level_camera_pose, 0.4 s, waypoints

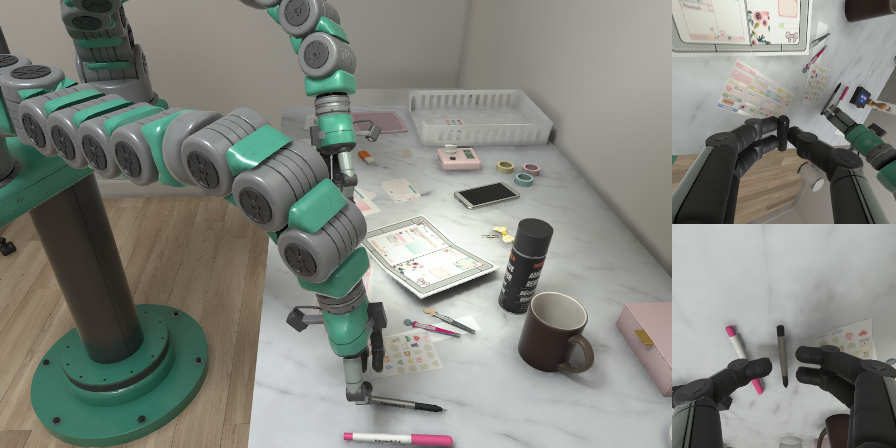R 50 575 442, 26 96 -8, 17 4 98, 22, tips 0 -20 130, 12 19 130, -12 19 130. L 14 460 707, 11 85 -52, 33 -52 -78, 6, tips 0 11 145, 12 -13 147, -12 -13 146. Camera 1364, 0 58 82, 100 -1 0
R512644360526596492517504598022t500500500i500500500m500500500 L503615427511585448533448422006t500500500i500500500m500500500

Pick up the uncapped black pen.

R512652360526596492517504598022 L503615427510585448533448422000t500485493i500515494m500512495
